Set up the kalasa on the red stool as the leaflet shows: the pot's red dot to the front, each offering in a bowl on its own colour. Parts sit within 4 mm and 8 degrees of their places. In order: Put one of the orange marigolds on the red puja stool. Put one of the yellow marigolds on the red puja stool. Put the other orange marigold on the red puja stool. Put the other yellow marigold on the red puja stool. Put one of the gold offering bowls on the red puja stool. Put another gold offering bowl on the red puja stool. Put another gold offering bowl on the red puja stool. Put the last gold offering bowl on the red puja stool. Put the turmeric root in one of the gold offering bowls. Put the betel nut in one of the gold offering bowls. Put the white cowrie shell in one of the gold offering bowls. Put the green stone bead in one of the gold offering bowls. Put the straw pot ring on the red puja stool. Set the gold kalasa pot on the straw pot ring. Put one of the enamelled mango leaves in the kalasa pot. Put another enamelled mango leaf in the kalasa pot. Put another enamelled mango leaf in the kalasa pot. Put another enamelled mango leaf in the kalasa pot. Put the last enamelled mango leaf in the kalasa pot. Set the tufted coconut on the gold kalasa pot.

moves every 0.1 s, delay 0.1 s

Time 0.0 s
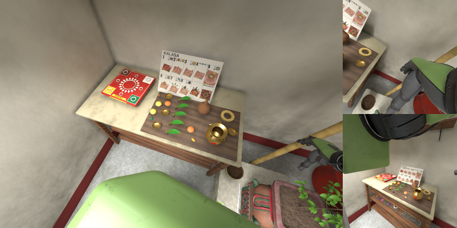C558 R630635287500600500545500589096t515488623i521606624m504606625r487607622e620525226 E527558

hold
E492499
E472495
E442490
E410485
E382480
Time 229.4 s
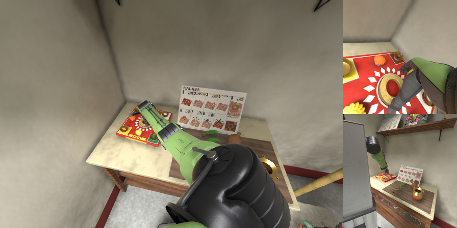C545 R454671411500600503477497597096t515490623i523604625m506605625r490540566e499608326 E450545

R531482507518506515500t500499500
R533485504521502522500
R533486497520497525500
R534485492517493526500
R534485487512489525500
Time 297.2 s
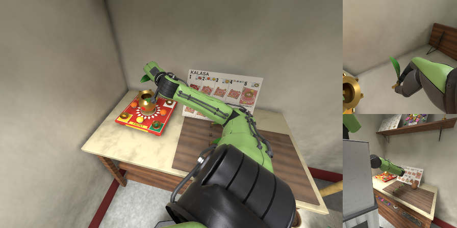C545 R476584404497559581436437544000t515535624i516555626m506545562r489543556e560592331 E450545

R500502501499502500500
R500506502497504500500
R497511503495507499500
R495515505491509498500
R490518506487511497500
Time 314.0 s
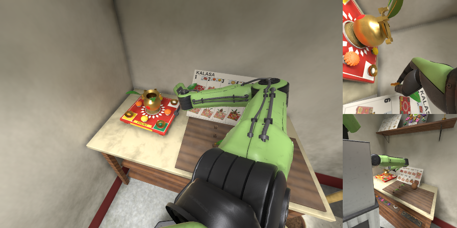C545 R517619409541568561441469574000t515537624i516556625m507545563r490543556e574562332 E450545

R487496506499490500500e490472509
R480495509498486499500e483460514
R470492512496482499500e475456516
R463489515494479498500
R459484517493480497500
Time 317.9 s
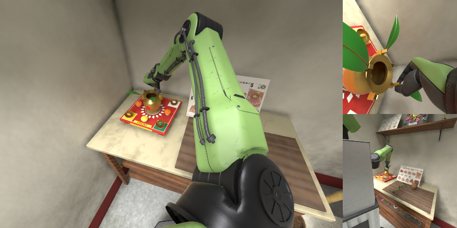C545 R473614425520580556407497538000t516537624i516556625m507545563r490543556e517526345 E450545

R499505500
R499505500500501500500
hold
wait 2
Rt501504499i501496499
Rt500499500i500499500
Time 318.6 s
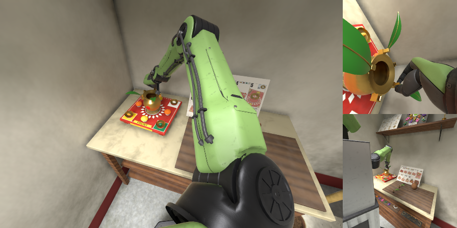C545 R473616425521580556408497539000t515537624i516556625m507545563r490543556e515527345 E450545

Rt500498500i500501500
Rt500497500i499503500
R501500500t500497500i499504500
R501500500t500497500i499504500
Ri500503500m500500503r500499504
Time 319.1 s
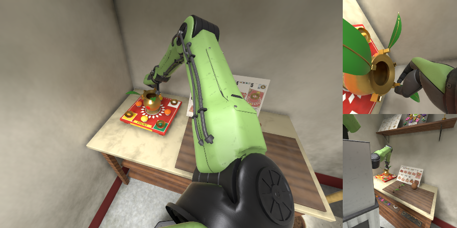C545 R473616425521580556408497539003t515534624i516559626m507545563r490543556e516527345 E450545

Rt500498500i500502500m500500505r500498506
Rm500497506r500497507
Rm499499506r500499505
Rm499501504r500499504
Rm500501504
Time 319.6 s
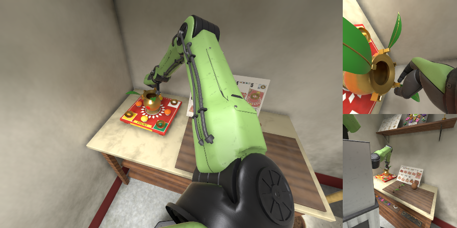C545 R473616425521580556408497539007t515531624i516563626m507542569r490540563e516527345 E450545

hold
Rm500500502
Rm500500501
R500496500
R500489500500499501500m500500501
R503477499501498503500t500495500i499505500
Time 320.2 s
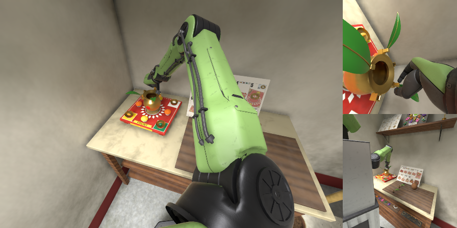C545 R473615425521580556408497539007t515531624i516563626m507543574r490540566e516527345 E450545

R509463500503497506500
R520454502506497508500
R534453505511498510500
R544461508516502510500
R548475509519507509500
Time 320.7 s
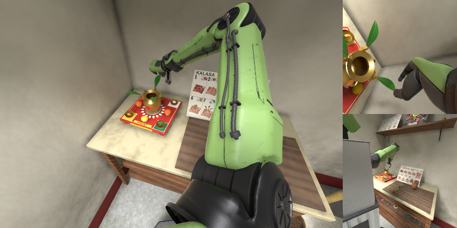C545 R484593427508574567408479533014t515526624i515567626m506544574r490540566e540522342 E450545

R547488509518512506500
R544498508516516503500
R540505506512518501500
R537511505509521500500
R533518505505523497500
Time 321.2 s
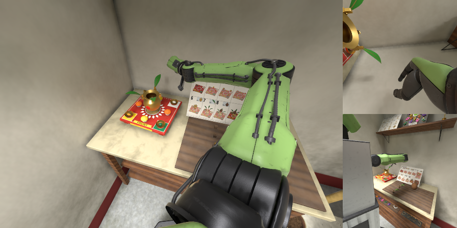C545 R508589432523553582421461547015t515526624i515567626m506544574r490540566e570550335 E450545

R525525502498524494500
R518528500491522491500
R512531498485519489500
R509534495480516487500
R505538492476512486500
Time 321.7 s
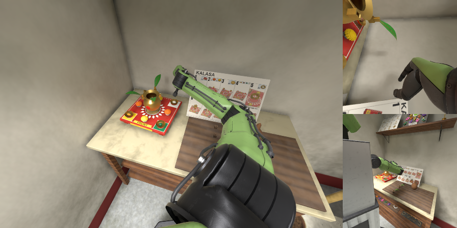C545 R520605432559556558442480579015t515526624i515567626m506544574r490540566e559590332 E450545

R501540489473507485500
R497540487471501485500
R493537487471497486500
R492533487473494488500
R492528488477493490500
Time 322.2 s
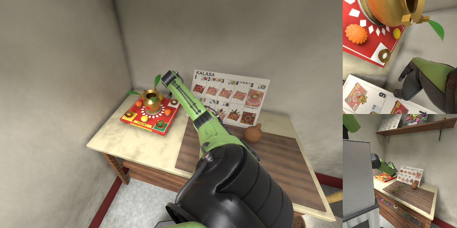C545 R519626424578558524448538577015t515526624i515567626m506544574r490540566e534600335 E450545

R494519491484494494500
R496510494490496497500
hold
hold
hold
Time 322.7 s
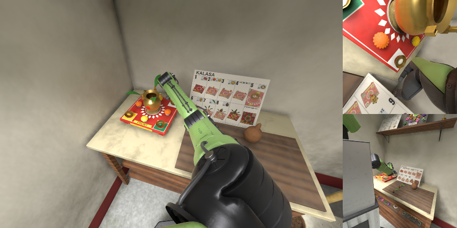C545 R517633420581556517447558562015t515526624i515567626m506544574r490540566e525600336 E450545

R500500500500500500500
hold
R500498500
R500494500e500494500
R500488500e500489500
R500484500e500484500
R500480500e500481500
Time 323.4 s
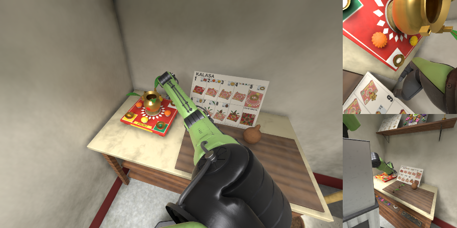C545 R517633421581556517447558562015t515526624i515567626m506544574r490540566e525600336 E450545

R500477500e500479500
R500474499e501479501
R500477499e500480500
R500480500e500480500
R500481500e500480500
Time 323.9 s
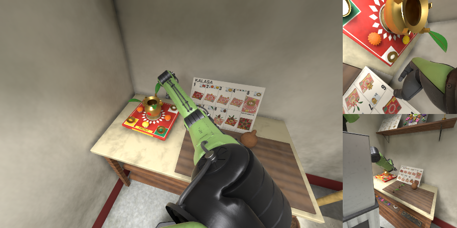C545 R517631421581555517447558562015t515526624i515567626m506544574r490540566e525600337 E450545

R500480500e500480500
R500480500e500480500
R500480499e500480500
R500479499e500479500
R500478500e500479500
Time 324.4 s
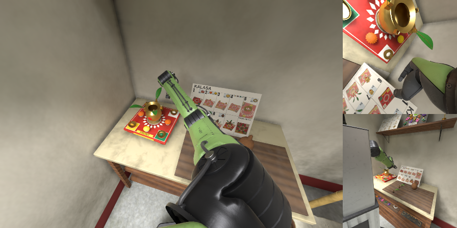C545 R517631420581555517447558562015t515526624i515567626m506544574r490540566e525600337 E450545

R500479500e500480500
R500481500e500481500
R500482500e500481499
R500481499e500481499
R500479499e501480500
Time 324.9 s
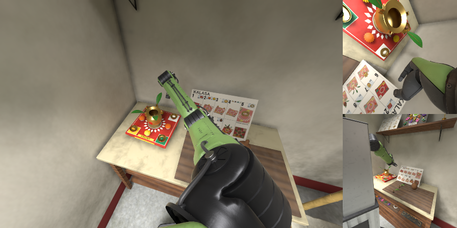C545 R517632421581555517447558562015t515526624i515567626m506544574r490540566e525600337 E450545

R500479500e500480500
R500480500e500480500
R500479500e500480500
R500480500e500481500
R500481500e500481500
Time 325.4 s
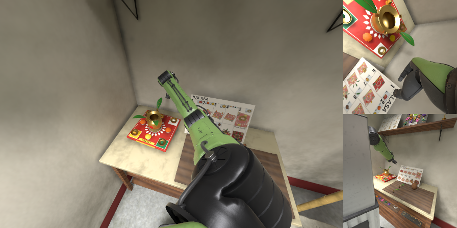C545 R517631421581555517447558562015t515526624i515567626m506544574r490540566e525600337 E450545

R500481499e500481500
R500481499e500481499
R500484500e500481499
R500489500e500485499
R499494500e500492499
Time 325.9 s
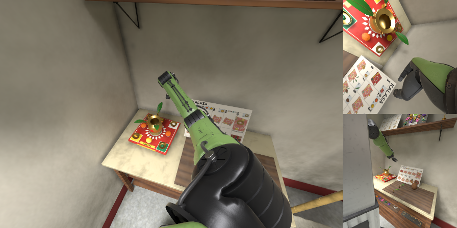C545 R517633421581556517447558562015t515526624i515567626m506544574r490540566e525600336 E450545

hold
hold
R500499500
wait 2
B500500498
B500500490
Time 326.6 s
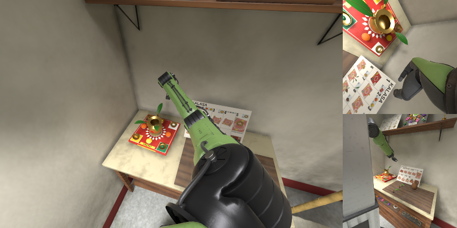C545 R517633421581556517447558562015t515526624i515567626m506544574r490540566e525600336 E450545

B500500478
B500500464
R502500500 B500500453
R503500500 B500500444
B500500436
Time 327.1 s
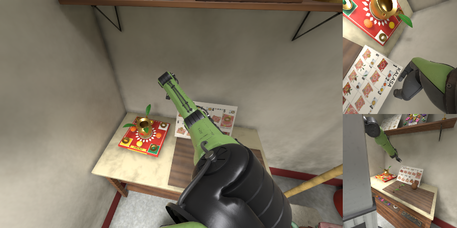C545 R518633421581555517447558562015t515526624i515567626m506544574r490540566e523600337 E450545

B500500430
B500500427
B500500425
B500500425
B500500428
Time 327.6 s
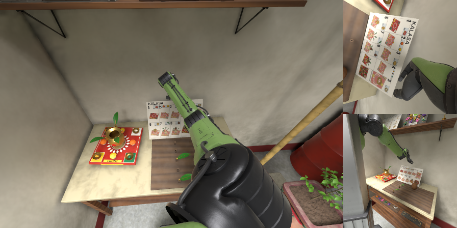C545 R518633421581555517447558562015t515526624i515567626m506544574r490540566e522600337 E450545

B500500433
B500500440
B500500449
B500500459
R499499499 B500500470
